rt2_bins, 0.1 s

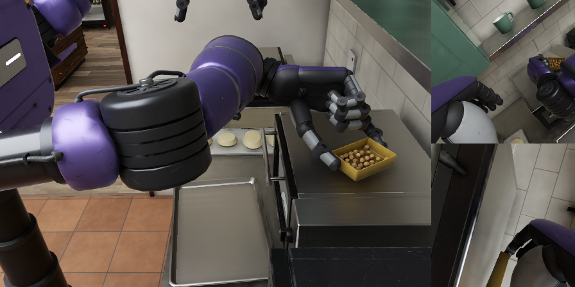R 892 -7 302, 44 -79 -42, 87 49 0, 70, tips 26 15 218, 26 146 219, 11 76 118, -17 71 105, -37 71 95. L 593 300 532, 0 1 -100, -100 0 0, 168, tips 26 19 216, 37 -182 218, 7 -183 219, -22 -184 213, -49 -181 180. Camera 638 -681 774, -6 83 -55, 100 4 -5

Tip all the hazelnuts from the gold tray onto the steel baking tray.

0 127 128 130 128 128 128 172 128 128 128 128 128 128 128 128 127 128 128 127 128 128 127 128 128 128 128 128 128 0 128 128 128 128 128 128 128 128 128 128 128 128 128 128 128
